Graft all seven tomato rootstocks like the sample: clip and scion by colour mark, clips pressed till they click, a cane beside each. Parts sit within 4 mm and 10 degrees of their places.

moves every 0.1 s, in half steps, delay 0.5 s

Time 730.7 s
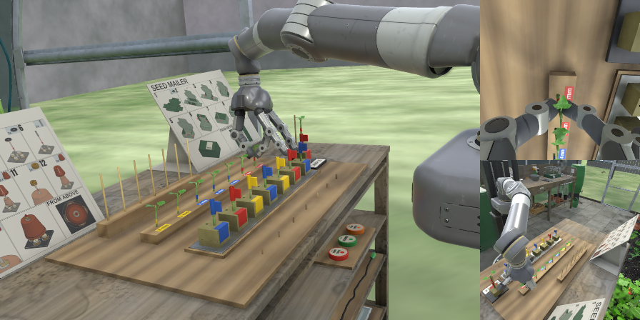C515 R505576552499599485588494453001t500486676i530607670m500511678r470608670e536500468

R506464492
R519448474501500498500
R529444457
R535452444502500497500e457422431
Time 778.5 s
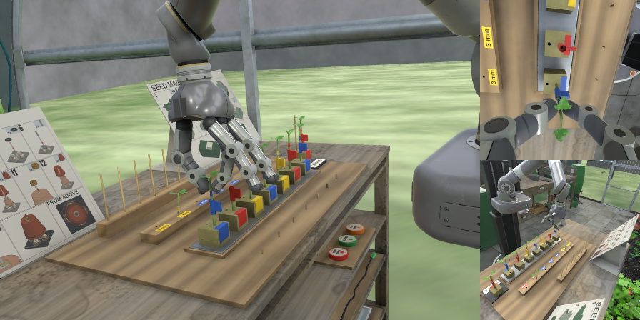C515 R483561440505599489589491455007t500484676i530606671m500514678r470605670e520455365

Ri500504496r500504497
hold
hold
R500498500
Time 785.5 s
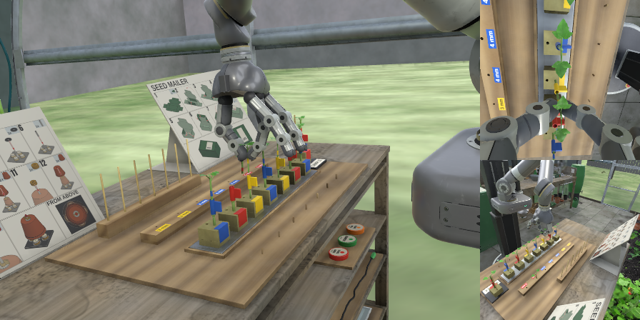C515 R501556471504599488588491453000t500488676i530605671m500510678r470606670e518452390

R497504498503500499500
R500504500
R502506501
R502508501e493510500
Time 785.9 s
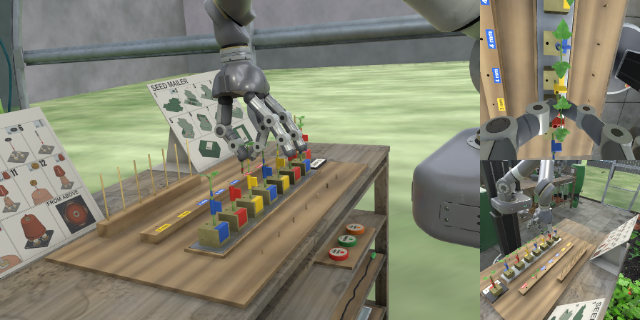C515 R501556471504599488588490453000t500488676i530605671m500510678r470606670e518452389

R500506500
hold
hold
hold
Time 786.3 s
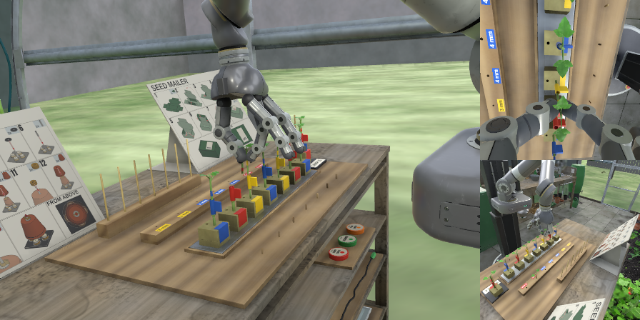C515 R500557471505599489588491453000t500488676i530605671m500510678r470606670e518453389

R500506500
R500512500
R502514501
R502510501
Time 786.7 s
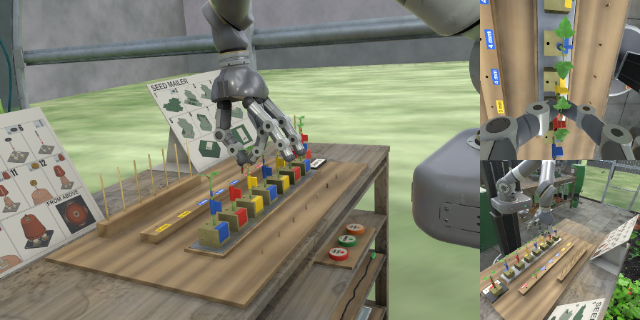C515 R500558471505599489588491453000t500488676i530605671m500510678r470606670e517454388

R500506500
hold
hold
hold
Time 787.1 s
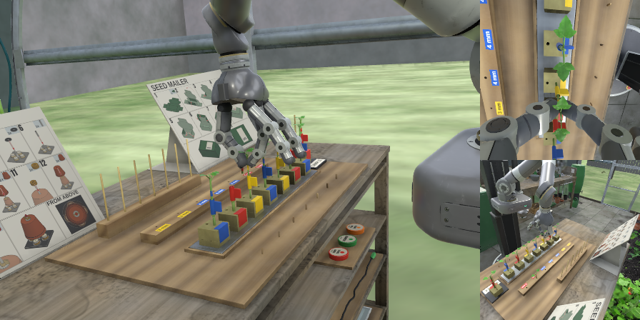C515 R500560471505599489588491453000t500488676i530605671m500510678r470606670e516455389

Rt500498500i500497502m500501500r500496502
hold
Ri500496502m500501500
Rt500498500i500496502m500502500r500498501
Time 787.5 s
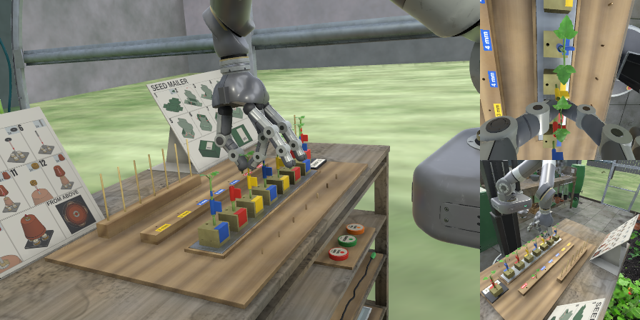C515 R500561471505599489588491453000t500488676i530605671m500510678r470605670e516456389

Ri500496502
Rt500498500r500499501
Ri500498501m500502500r500499501
Rt500498500i500498501r500498501
Ri500498501r500497502
Rt500498500i500498501m500502500
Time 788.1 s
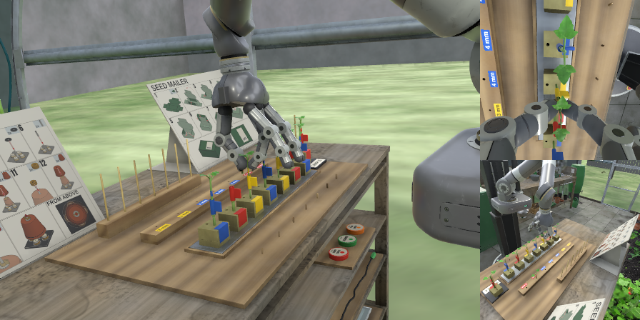C515 R500561471505599489588491453004t500485676i530600674m500512678r470602672e516456389

Rt500498500i500498501r500498501
Rt500498500i500498501r500496502
R500496500t500497500m500502500
R500484500
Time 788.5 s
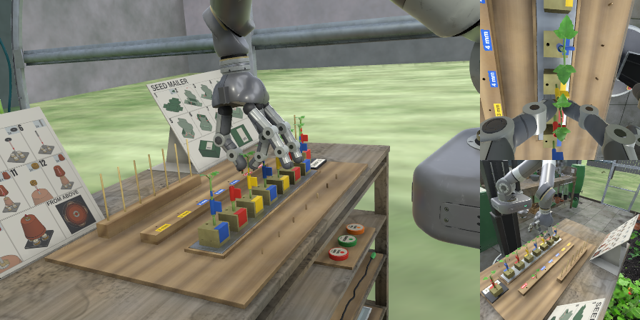C515 R500561471505599489588491453008t500483676i530597675m500514678r470599674e516456389

R500468500i500499501r500498501
R502452501m500502500
R500442507
R497450544
R494470585497500501500
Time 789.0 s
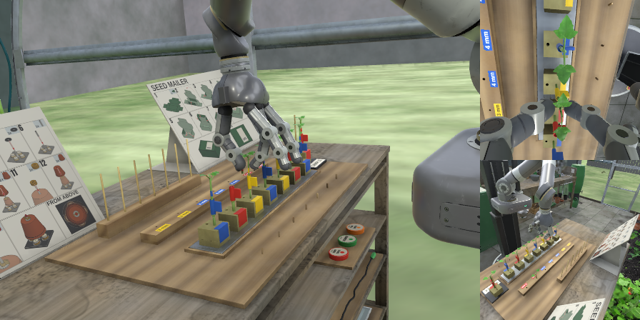C515 R500560471505599489588491453013t500480676i530595676m500516678r470596676e516455388

R493488608
R494498611498500503500
R493500608
R492502610499500504500
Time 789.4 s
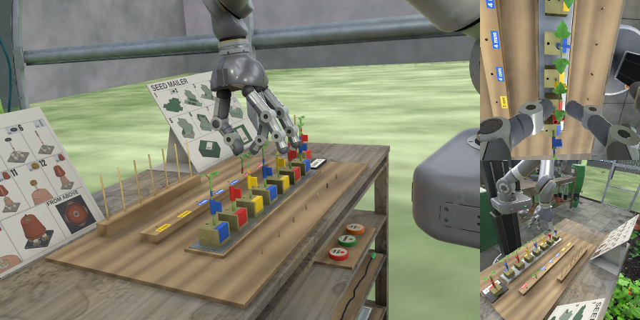C515 R500549473504599490588491453016t500479676i530595677m500518678r470595676e519451390

R491504612499500504500
R492508610499500504500
R494522604499500504500
R494542597499500504500
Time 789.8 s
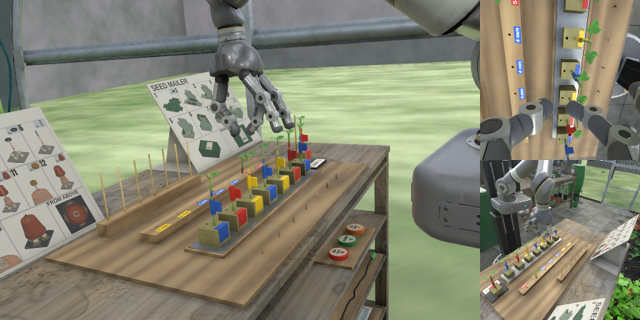C515 R499546499504599488588491453016t500479676i530595677m500518678r470595676e517458413

R494566578499500504500
R495580554501500506500
R496570528
R498552511
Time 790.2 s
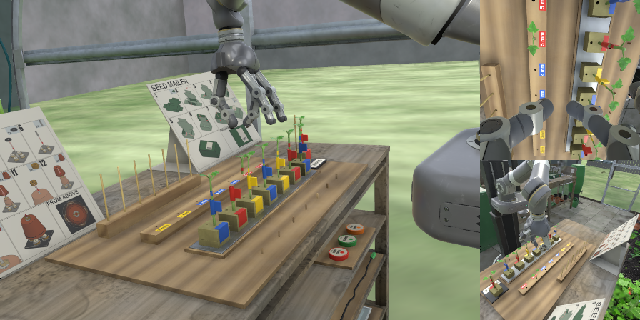C515 R497548523502599486588491453016t500479676i530595677m500518678r470595676e520470437

R499528502
hold
hold
hold
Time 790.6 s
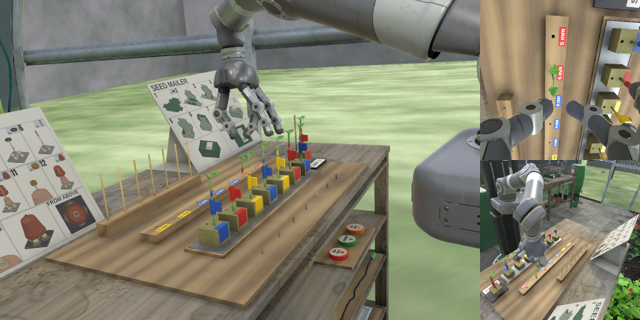C515 R496563535500599485588493453016t500479676i530595677m500518678r470595676e524483451

R500522500499500502500
R500542500496502502500
R500548500
R499540502
